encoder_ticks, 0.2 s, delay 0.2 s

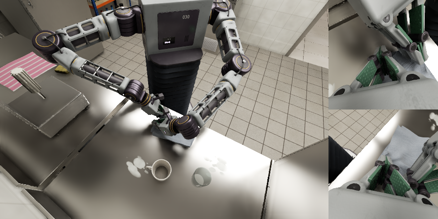R joints 85 76 -107 132 81 -37 -12, 446 -149 32, 26 57 -78, 91 -40 1, 0. L joints 71 0 -83 59 115 -82 -88, 483 -203 34, -56 -44 -71, -61 79 -1, 0. Torso joints 334. Camera 847 -264 705, -55 15 -82, 24 97 2
3018,2908,828,3548,2972,1632,1911,0,2856,2048,1105,2722,3358,1112,1041,0,334

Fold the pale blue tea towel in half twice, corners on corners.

3018,2909,829,3554,2956,1632,1922,0,2855,2049,1104,2722,3357,1113,1041,0,334
